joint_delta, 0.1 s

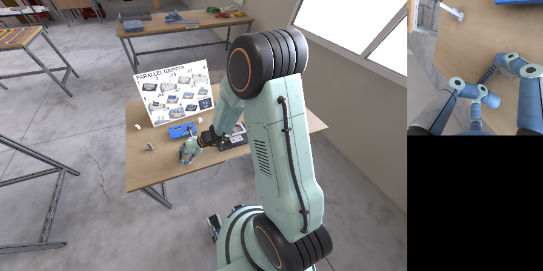R joints -3 31 131 99 47 15, 394 200 39, 21 73 -65, -19 -62 -76, 60, tips 0 28 102, 42 20 148, -33 21 147. Torso joints 278. Base. Camera 41 187 658, 55 -19 -81, -32 -95 0

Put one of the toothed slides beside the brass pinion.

R500493502496499506486t500500499i489499499m514499497 B500500500
